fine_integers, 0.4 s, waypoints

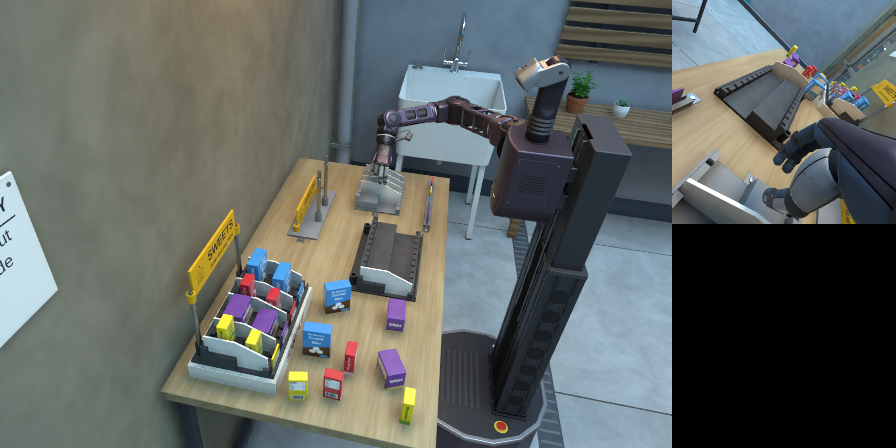R 458 -177 118, 0 7 -100, 0 100 7, 24, tips 12 21 105, 20 57 105, 5 57 105, -8 34 55, -18 33 50. Base. Camera 354 1283 965, 14 -80 -58, -98 -20 4
45763,-17680,11846,55,31348,1146,2354,1239,2119,10455,1971,5725,10484,530,5741,10508,-799,3400,5522,-1805,3300,4969,0,0,0

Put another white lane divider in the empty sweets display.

46137,-20462,10446,189,31334,1043,2345,1302,2093,10423,1956,5763,10481,579,5828,10521,-800,3402,5535,-1759,3212,4972,63,-47,1
